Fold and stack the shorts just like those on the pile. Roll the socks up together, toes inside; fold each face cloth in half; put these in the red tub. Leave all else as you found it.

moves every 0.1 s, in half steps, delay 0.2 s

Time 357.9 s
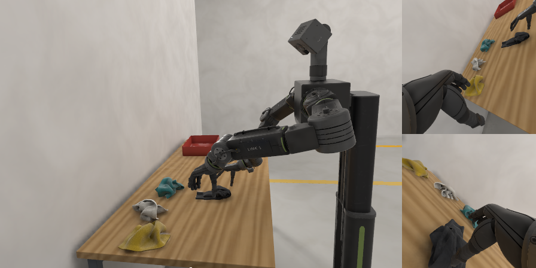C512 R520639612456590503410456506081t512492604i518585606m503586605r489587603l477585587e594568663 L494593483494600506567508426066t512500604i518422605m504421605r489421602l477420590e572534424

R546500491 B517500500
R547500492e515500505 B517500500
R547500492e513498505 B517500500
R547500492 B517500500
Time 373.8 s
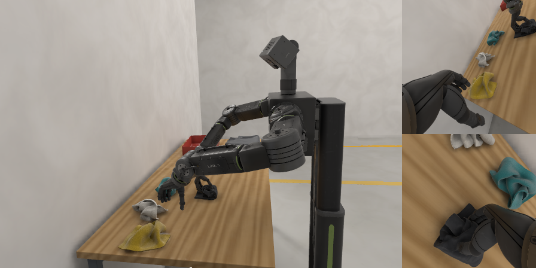C512 R498651615551585489417552518040t513512604i518564606m503565605r489564602l476567592e542560660 L468606489494600506567508427066t512500604i518422605m504421605r489421602l477420590e547546430

R487498504505500520500r500503500
R486498505503500519500t500498500i500502500
R483498505503500519500
R483498505504500516500i500502500m500501500r500501500l501501500
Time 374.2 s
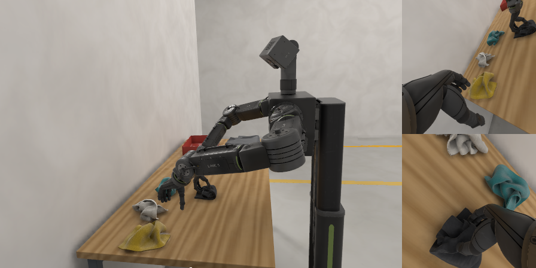C512 R495651616542590491412543519044t512511605i518567606m503568606r489568602l476570592e543560661 L468606489494600506567508427066t512500604i518422605m504421605r489421602l477420590e547546430

R481498503502500514500
R481500503502500514500t500499500m500501500r500501500l500501500
R480500505502500514500
R481500506502500514500m500501500r500501500l500501500
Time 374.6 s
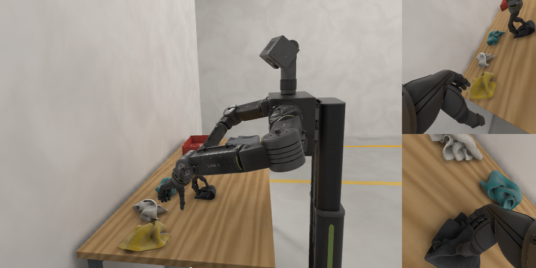C512 R492651616534594493409535520047t512510605i518569606m503568606r489569602l477571592e543561661 L468606489494600506567508427066t512500604i518422605m504421605r489421602l477420590e547546430

R481500506502500514500
R481500506502500514500t501499500i499501500m500501500r500501500l500501500
R481500506502500514500
R481500506504500513500
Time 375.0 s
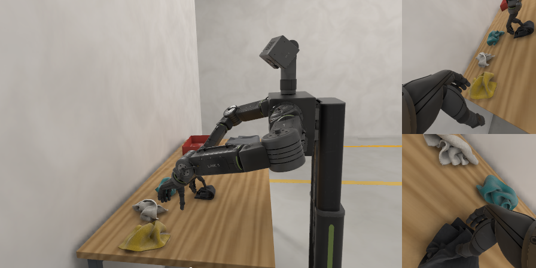C512 R488651617527596494406528520048t512509605i518569606m503569605r489570602l477572592e544562661 L468606489494600506567508427066t512500604i518422605m504421605r489421602l477420590e547546430

R487500504t500500499
Re493498495
hold
hold
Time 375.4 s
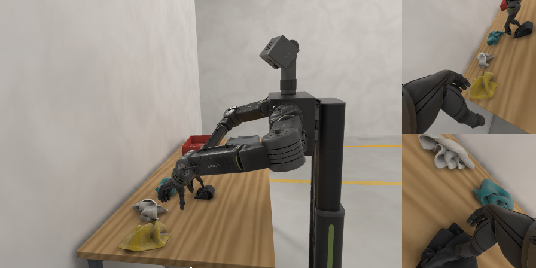C512 R485651618522598496405522521050t513508604i517570606m503570605r489570602l477572592e543562661 L468606489494600506567508427066t512500604i518422605m504421605r489421602l477420590e547546430

hold
hold
Rt499501501
hold
Rt499502501
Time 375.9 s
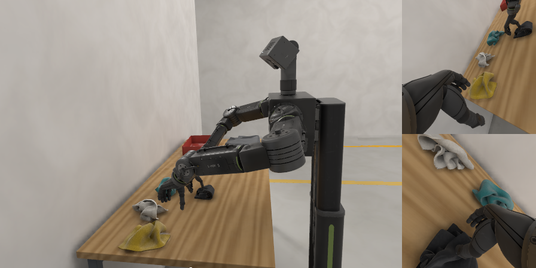C512 R485651618521598496405522521050t512508605i517570606m503570605r489570602l477572592e543562661 L468606489494600506567508427066t512500604i518422605m504421605r489421602l477420590e547546430

R501498501500500503500t500501500i500501500m501501500r500501500l500501500
R501492501
R504486502501500507500t500499500i500502500m500503500r500503500l500502500
R506478500502500509500t500498500m500502500
R508470500504500513500t500496500i500504500m500504500r500504500l500503500
R510460499503500519500
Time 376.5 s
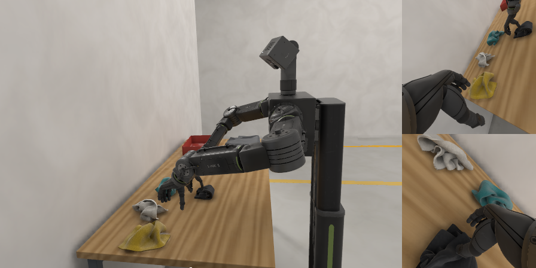C512 R485650618519598496404520521051t512508605i517571606m503571605r489572602l477574592e544561662 L468606489494600506567508427066t512500604i518422605m504421605r489421602l477420590e547546430

R514456501503500521500t500496500i500504500m500504500r500503500l500503499
R520456498506500527500t500496500i500504500m500504500r500504500l500503499
R524460497507500531500t501496500i500504500m500504500r500504500l500504498
R528470496507500534500t501496500i500504500m500504500r500504500l500504498
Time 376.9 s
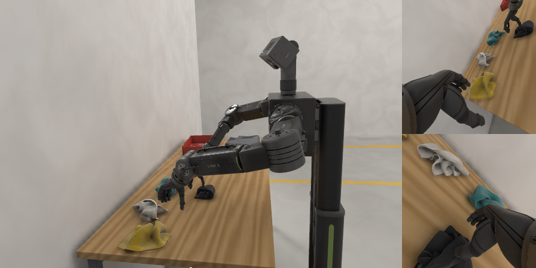C512 R486644618510599498403510521059t512504605i517575606m504575605r489576602l477576591e548560665 L468606489494600506567508427066t512500604i518422605m504421605r489421602l477420590e547546430

R531480496507500537500t500496500i500504500m500504500r500504500l500504498e532516517
R536488494507500540500t500496500i500504500m500504500r500504500l500505498
R539492492507500540500t500496500i500504500m500504500r500504500l499506498
R543494493507500540500t500496500m500504500r500503500l499505498
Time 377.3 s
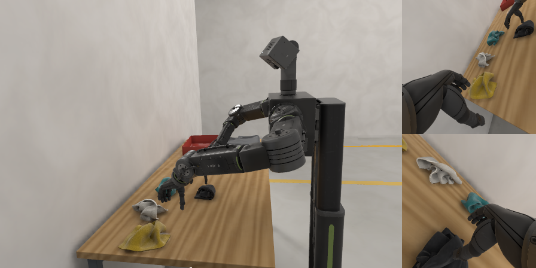C512 R489640617491600502403491521069t513499605i517581606m503580606r489581602l477578590e553563668 L468606489494600506567508427066t512500604i518422605m504421605r489421602l477420590e547546430

R544496492508500539500t500496500i500503500m500504500r500504500l500504498
R546496493508500536500
R541498492507500531500t500498500i500502500m500502500r500503500l500503499
R534500493505500526500
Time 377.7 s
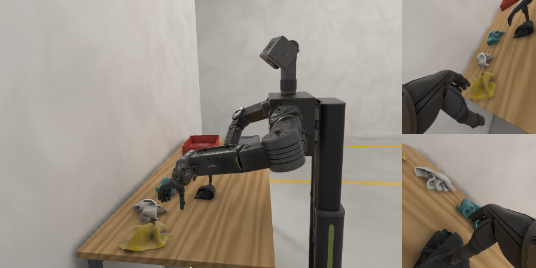C512 R495639616471595507407470520079t512494604i517585606m503585606r489585602l477584588e558568669 L468606489494600506567508427066t512500604i518422605m504421605r489421602l477420590e547546430

R526500495503500519500
R517500498
R510500499500500506500
hold
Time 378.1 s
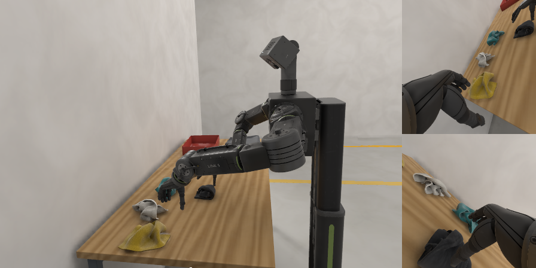C512 R499638615458590509412457519081t512492604i517585606m503586606r489587602l477586587e561572669 L468606489494600506567508427066t512500604i518422605m504421605r489421602l477420590e546546430

hold
hold
hold
R504502502e506506500
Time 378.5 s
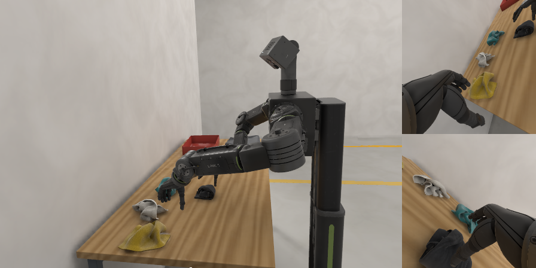C512 R500638615457590509412456519081t512492604i517585606m503586606r489587602l477586587e562572669 L468606489494600506567508427066t512500604i518422605m504421605r489421602l477420590e546546430

R504508502500500497500t500499500i500503499m500501500e511510500
R507514502499500496500
R507520502499500493500r500501500l500501500
R508526503499500493500m500501500
R508530503499500490500t500499500
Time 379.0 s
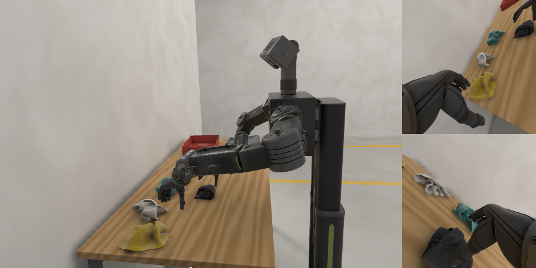C512 R500640615458591509412458519081t512492604i517586605m503587606r489587602l476586587e563574669 L468606489494600506567509427066t512500604i518422605m504421605r489421602l477420590e546546430

R507534502
R506536500498500491500
R503536500499500493500
R503536500499500493500
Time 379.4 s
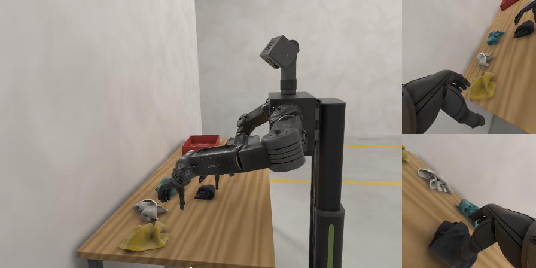C512 R501645616463592508410462520081t512491604i517586605m503588606r489588602l477586587e563576668 L468606489494600506567508427066t512500604i518422605m504421605r489421602l477420590e546546430

R501534501
R501530501499500496500e489508491
R499522501
R499516501
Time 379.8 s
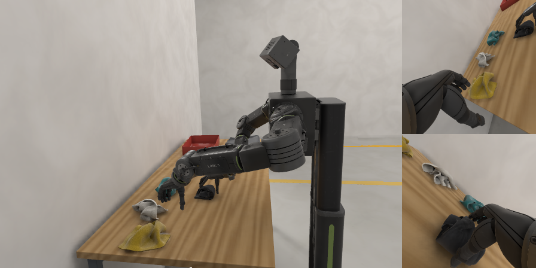C512 R501651616466594508409465520081t512491604i517586605m503588606r489588602l477586587e562578667 L468606489494600506567508427066t512500604i518422605m504421605r489421602l477420590e546546430

R499510501
hold
hold
hold
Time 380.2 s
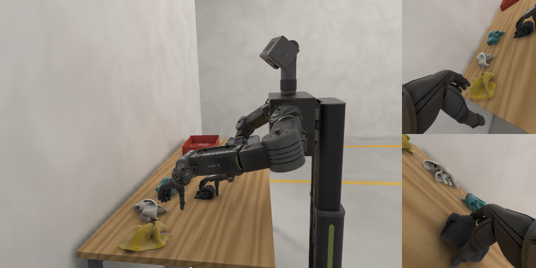C512 R501653616466594508408465520081t512491604i517586605m503588606r489588602l477586587e561578666 L468606489494600506567508427066t512500604i518422605m504421605r489421602l477420590e546546430

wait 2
Rt500502501i500499500m500498500r500498500l500499500
R503502500t500505502m500499500r500494500l500497502
R503502500499500499500t500502501r500498500l500498501
R501504501t500505500i500499499m500496499r500495500l500498501
Rt500504500i500500499m500496500
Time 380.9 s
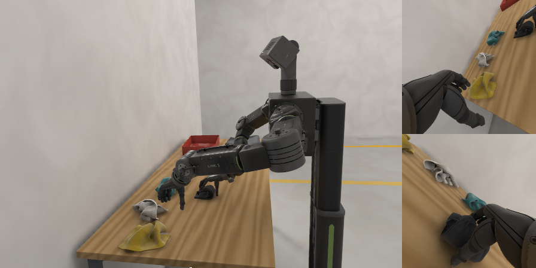C512 R501654616466594508408465520079t512493604i517582606m503587606r489585602l477583588e561578666 L468606489494600506567508427066t512500604i518422605m504421605r489421602l477420590e546546430

R501502501t500504500i500501499m500495500r500495500l500498501
R501502501t500504499i500503498m500495500r500496500l500498501
R503504500t500504500i501501498m500495500r500495500l500496502
Rt500504500i501505499m500495500
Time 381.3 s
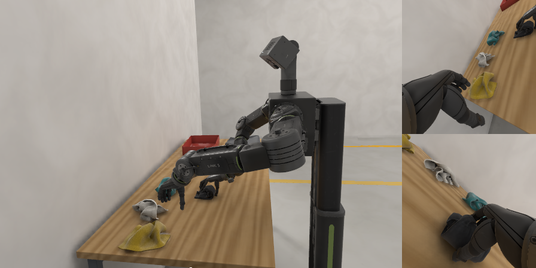C512 R501654616467594507408466520070t512498605i517579607m503583605r489580602l477581589e561578666 L468606489494600506567508427066t512500604i518422605m504421605r489421602l477420590e546546430

R501504501t500505500i500507498m500495500r500495500l500496502
Rm500495500
R500502500t500505500i500503499m500495500r500496500l500496501
R500502500500500503500m500495500
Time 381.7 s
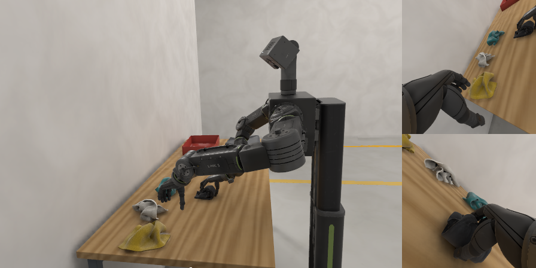C512 R501655616467594507408466520066t513503604i518586605m503577605r489575602l477576591e561579666 L468606489494600506567508427066t512500604i518422605m504421605r489421602l477420590e546546430

Rt500505500m500495500r500496500l500497500
Rm500495500l499499499
R501502501t500504500m500495500r500495500l499500499
R501502501501500501500t500504500m500495500l499502498
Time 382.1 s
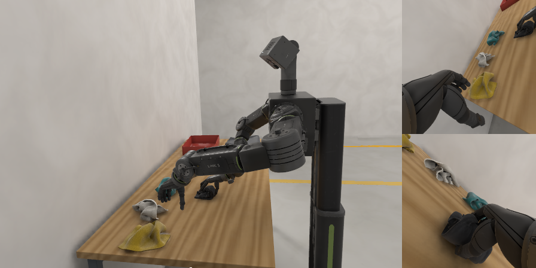C512 R500655616466594507408465520059t513508604i518585605m504574605r489571602l478570593e561579666 L468606489494600506567508427066t512500604i518422605m504421605r489421602l477420590e546546430

Rt500504500m500495500r500495500
R500502500500500503500t500504500m500495500l500507498
Rt500504500m500495500r500495500
R500504500500500503500t500504500m500495500l500504500
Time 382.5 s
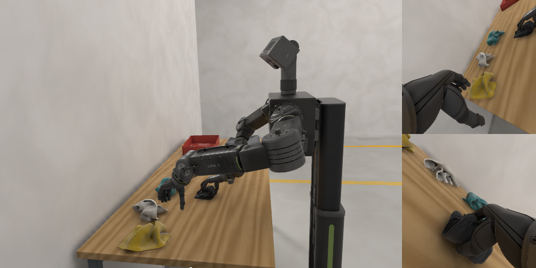C512 R500655616465594508409465520055t513511604i518585605m503570605r489566602l477570592e561580665 L468606489494600506567508427066t512500604i518422605m504421605r489421602l477420590e546546430

Rm500495500r500495500
R500504503t500504500m500494500
hold
Rm500494499
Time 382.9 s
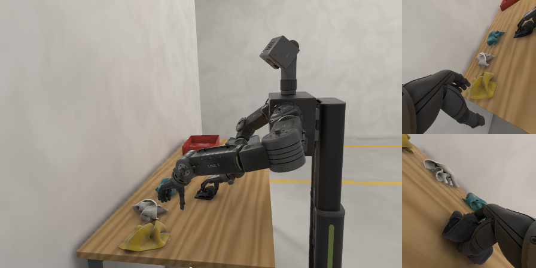C512 R500656615464593508409463520052t513512605i518586605m503568606r489562602l477576592e561580665 L468606489494600506567509427066t512500604i518422605m504421605r489421602l477420590e546546430

Rm500494499
Rt500509500m500488499r500495500
Rt500511500m500490500
Rm500500499r500495500
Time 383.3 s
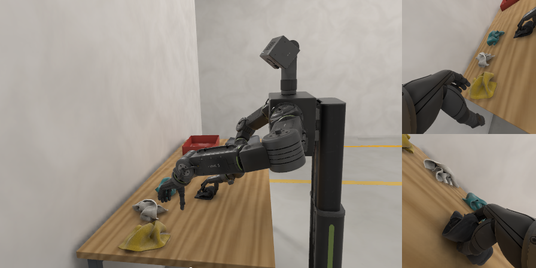C512 R500656616464593508409463520049t513513605i518586605m503565606r489560602l477575592e561580665 L468606489494600506567509427066t512500604i518422605m504421605r489421602l477420590e546546430

Rt500503500i500501500m500497499r500503500
Rt500504499i500497501m500494499r500509500
Rt500506498i500494501m500491499
Rt500507498
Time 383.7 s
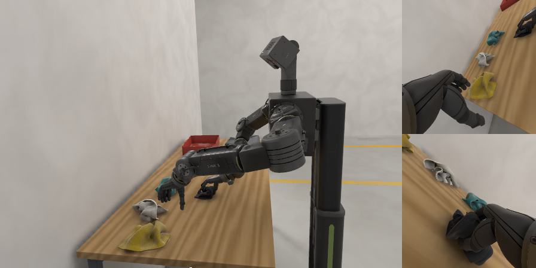C512 R500656616464593508409463520044t513519605i518586605m503565606r489561603l477575592e561580665 L468606489494600506567508427066t512500604i518422605m504421605r489421602l477420590e546546430

hold
hold
Rt500504499
R503502500500500500500
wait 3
R501500501497500497500m501492498
R500498503497500494500
R496494504496500487500
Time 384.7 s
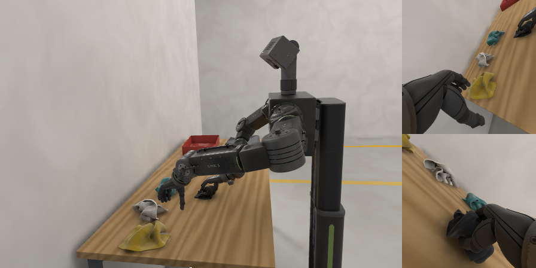C512 R500656616464593508409463519036t513523604i518580606m503564606r489566603l477575592e561580665 L468606489494600506567508427066t512500604i518422605m504421605r489421602l477420590e546546430

R496490504497500481500
R493488504494500476500
R490486504493500471500
R488486505493500469500e477460508
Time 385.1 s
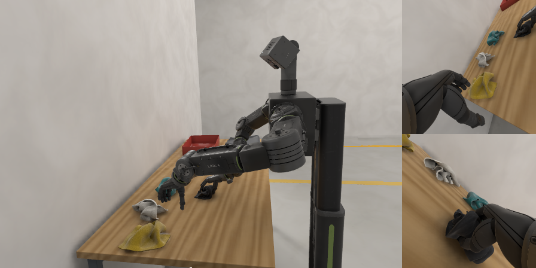C512 R499655616470595507407469520036t513523604i518580606m503562606r489566603l477575592e560577666 L468606489494600506567508427066t512500604i518422605m504421605r489421602l477420590e546546430

R486484505493500469500
R486484505493500469500t500504499
R487486504491500467500i500499500r500499500
R487488504491500467500
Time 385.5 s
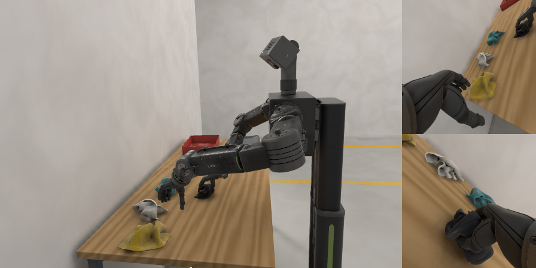C512 R497653617486599503403486521034t513523604i518580606m503560605r489566603l477575592e557572667 L468606489494600506567508427066t512500604i518422605m504421605r489421602l477420590e546546430

R486488505493500469500m500496499
R486490505493500469500
R486490505493500469500m500496499
R486492505493500469500
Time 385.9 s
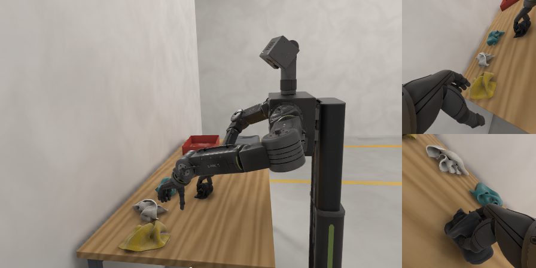C512 R496651617504600499402504521033t513524603i518579606m503559605r489565603l477575592e553567667 L468606489494600506567508427066t512500604i518422605m504421605r489421602l477420590e547546430

R486492505493500469500
R484494504493500469500e463474480
R484494504491500467500e460472477
R484496506493500466500e466480477
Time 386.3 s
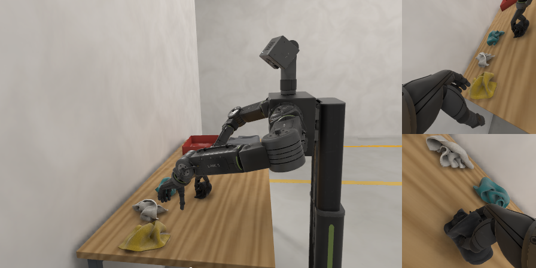C512 R494650618521598495405521521032t513524603i518579606m503558605r489565603l477575592e548563665 L468606489494600506567508427066t512500604i518422605m504421605r489421602l477420590e547546430

R483494505493500469500e466486475
R486496505493500469500
R486498505493500469500t500504499
R487500504493500469500
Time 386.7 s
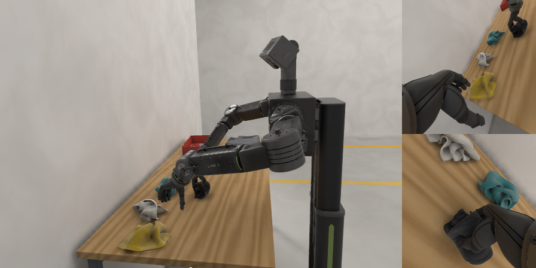C512 R492650618538592492410539519032t513524603i518579606m503558605r489565603l477575592e543560661 L468606489494600506567508427066t512500604i518422605m504421605r489421602l477420590e547546430

R484502504493500469500
R486502502493500469500
R486504502493500469500
R487504504493500469500
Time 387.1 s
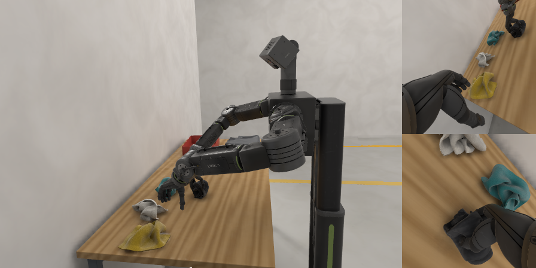C512 R489650619553584489418555518032t514524603i518579606m503558605r489565603l477575592e539561656 L468606489494600506567508427066t512500604i518422605m504421605r489421602l477420590e547546430

R487506504493500469500
R487506504493500469500
R487506504493500469500
R487506504494500470500
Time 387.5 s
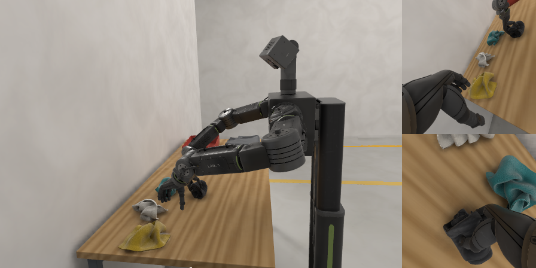C512 R487650619567573485429569515032t514524603i518579606m503558605r489565603l477575592e534565649 L468606489494600506567508427066t512500604i518422605m504421605r489421602l477420590e547546430

R490506504495500474500
R494506503495500480500
R499504501496500484500m500497500
Ri500501500
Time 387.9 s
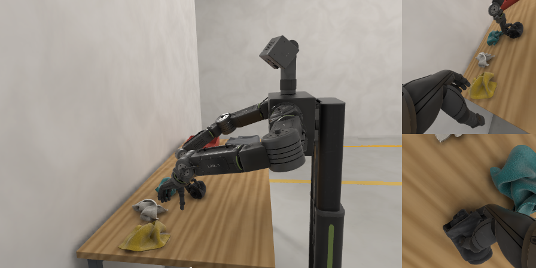C512 R485651620578561483441580513031t514524603i518577607m503558605r489565603l477575592e529570638 L468606489494600506567508427066t512500604i518422605m504421605r489421602l477420590e547546430

Rr500499500
Rm500496499
hold
hold
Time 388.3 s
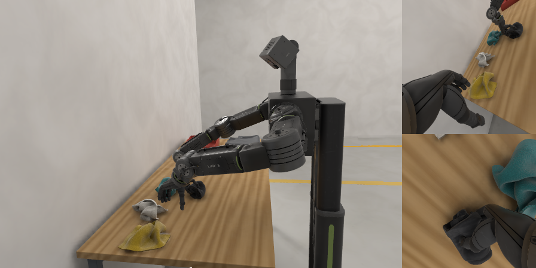C512 R485651620581556482445583512029t514524603i517575607m503557605r489565603l477575592e528572634 L468606489494600506567508427066t512500604i518422605m504421605r489421602l477420590e547546430

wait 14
R504502502502500509500e499488517
R501502501504500516500t500502500i500501499m500499499l500499500
R501500501505500523500t499496501i500497499m500504500r500501500l500497501
R501500501505500526500t499490501i500493499m500508500l500493500
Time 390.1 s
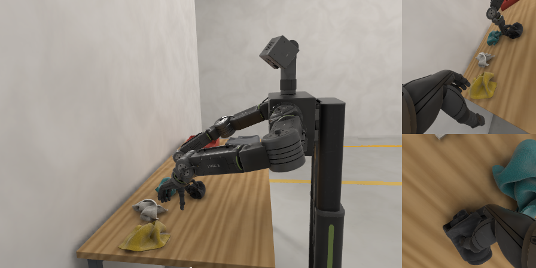C512 R485652619579559483443581513029t514524603i517574607m503557605r489565603l477575592e528570636 L468606489494600506567508426066t512500604i518422605m504421605r489421602l477420590e547546430

R501498501506500527500t499490501i500492499m500508500l500496500
R503500500506500527500t499491500
R501498499504500528500t500495500l500499499
R501498499503500527500t500497500i500501500m500502500r500503500l500500499
